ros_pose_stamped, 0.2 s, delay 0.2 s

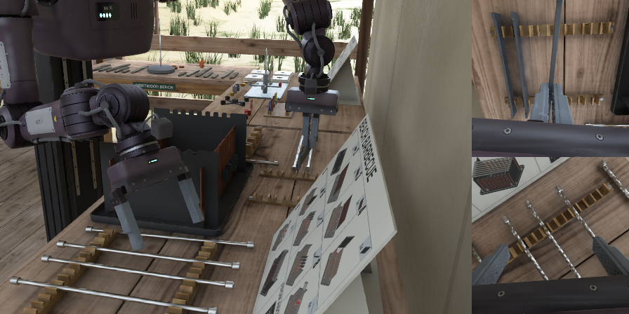R 553 -284 102, 49 -6 -87, -12 -99 0, 110. L 567 171 132, 0 -1 -100, -96 -28 0, 5. Base. Camera 1006 -745 457, -54 77 -34, 81 58 2
right_pose: {position: {x: 0.5526, y: -0.2839, z: 0.1023}, orientation: {x: 0.965, y: -0.057, z: 0.257, w: 0.014}}
right_gripper: {position: 0.1100}
left_pose: {position: {x: 0.5671, y: 0.1710, z: 0.1323}, orientation: {x: 0.801, y: -0.599, z: 0.003, w: 0.002}}
left_gripper: {position: 0.0045}
base: {forward: 0.0000, left: 0.0000, turn_left: 0.000}

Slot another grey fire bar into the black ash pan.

right_pose: {position: {x: 0.5528, y: -0.2843, z: 0.1023}, orientation: {x: 0.965, y: -0.057, z: 0.257, w: 0.014}}
left_pose: {position: {x: 0.5005, y: 0.1097, z: 0.1737}, orientation: {x: 0.652, y: -0.758, z: 0.000, w: 0.004}}
left_gripper: {position: 0.0000}
base: {forward: 0.0001, left: 0.0000, turn_left: 0.000}
